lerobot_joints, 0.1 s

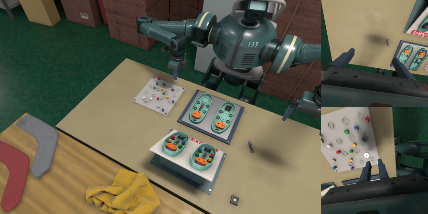R joints 91 67 -75 136 -78 100 -21, 304 -235 92, -1 0 -100, -100 -3 1, 20. L joints -31 139 39 78 131 -96 19, 471 342 271, -1 -1 -100, 0 -100 1, 110. Torso joints 261. Base. Camera 1094 148 897, -54 -33 -77, -52 86 -1
{"right_j1.pos": 90.7, "right_j2.pos": 67.1, "right_j3.pos": -75.4, "right_j4.pos": 136.5, "right_j5.pos": -78.2, "right_j6.pos": 100.1, "right_j7.pos": -21.0, "right_grip.pos": 18, "left_j1.pos": -30.5, "left_j2.pos": 138.7, "left_j3.pos": 38.8, "left_j4.pos": 77.6, "left_j5.pos": 130.6, "left_j6.pos": -95.9, "left_j7.pos": 18.7, "left_grip.pos": 100, "t1.pos": 261.3, "forward.pos": 0.0, "left.pos": 0.0, "turn_left.pos": 0.0}

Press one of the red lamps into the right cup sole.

{"right_j1.pos": 88.3, "right_j2.pos": 80.3, "right_j3.pos": -74.1, "right_j4.pos": 135.1, "right_j5.pos": -79.5, "right_j6.pos": 100.2, "right_j7.pos": -35.7, "right_grip.pos": 18, "left_j1.pos": -30.5, "left_j2.pos": 138.7, "left_j3.pos": 38.8, "left_j4.pos": 77.7, "left_j5.pos": 130.6, "left_j6.pos": -95.9, "left_j7.pos": 18.8, "left_grip.pos": 100, "t1.pos": 261.3, "forward.pos": 0.1, "left.pos": 0.1, "turn_left.pos": 0.0}
